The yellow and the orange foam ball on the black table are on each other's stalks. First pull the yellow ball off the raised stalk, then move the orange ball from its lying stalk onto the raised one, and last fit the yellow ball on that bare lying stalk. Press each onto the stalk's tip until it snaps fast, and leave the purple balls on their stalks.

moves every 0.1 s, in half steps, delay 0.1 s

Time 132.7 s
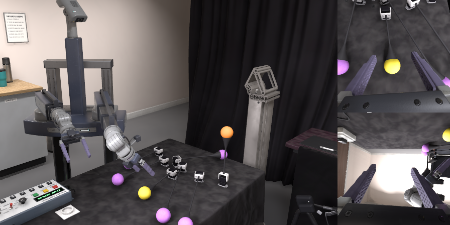C516 R404640551548546426584499554080e361611618 L476659557545577545579490440080e441611553

done
